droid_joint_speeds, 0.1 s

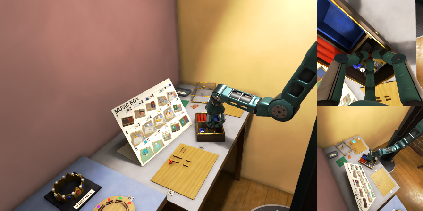R joints 59 12 83 -27 -63 -134, 261 -394 42, 2 -3 -100, 16 99 -2, 10, tips 0 -13 151, 12 7 151, -12 7 151. Torso joints 799. Base. Camera 727 496 734, -17 -86 -48, -96 25 -10

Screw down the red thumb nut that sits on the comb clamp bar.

[-0.17, 0.38, -0.54, -0.59, -1.08, 1.85, 1.00, 0.000, 0.000, 0.000, 0.000, 0.000, 0.000, 0.000, 0.000, 0.000, 0.000, 0.000, 0.000, 0.00]
